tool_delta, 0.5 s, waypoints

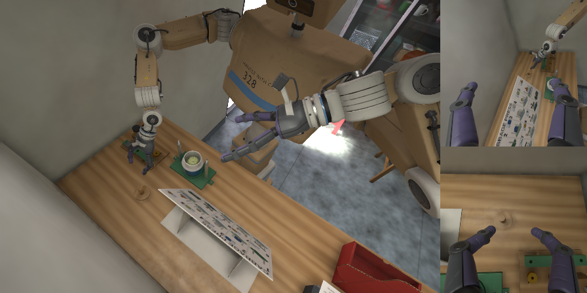R -268 758 432, -32 86 -40, -79 -1 62, 63, tips 0 -40 146, 0 39 146. L 63 343 281, -81 58 6, 26 26 93, 126, tips 0 75 146, 0 -74 147. Base. Camera 902, 7 81 59, 100 -9 0

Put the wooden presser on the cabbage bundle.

R516465552505504495501t500500500i500501500 L500500499500500500500 B500500500
